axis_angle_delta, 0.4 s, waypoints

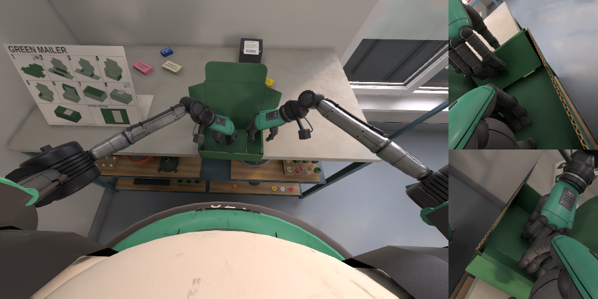R 424 -122 839, -1 1 -100, 8 100 0, 42, tips 15 18 125, 21 75 126, 4 76 126, -13 75 122, -27 77 109. L 427 18 798, 0 4 -100, -11 99 4, 16, tips 15 -31 125, 21 -62 125, 4 -62 125, -12 -62 121, -27 -65 109. Base. Head 2 60. Camera 79 3 1386, 47 2 -88, 4 -100 0

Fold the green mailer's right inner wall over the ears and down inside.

right position: 0.1 -0.2 -0.7; rotation: -0.42 0.91 -0.08 0.2; gripper: 2.7; thumb: 0.1 1.2 -0.2; index: 0.0 -0.5 -0.1; middle: 0.0 -0.1 0.0; ring: 0.0 -0.3 0.0; little: 0.0 -0.6 0.0
left position: -0.5 0.2 -1.6; rotation: 0.93 0.33 -0.14 1.6; gripper: 2.5; thumb: 0.0 0.0 0.0; index: 0.1 -1.8 0.3; middle: 0.0 0.0 0.0; ring: 0.0 0.0 0.0; little: 0.0 0.0 0.0
base: 0.0 0.0 0.0
head: 0.0 -0.1
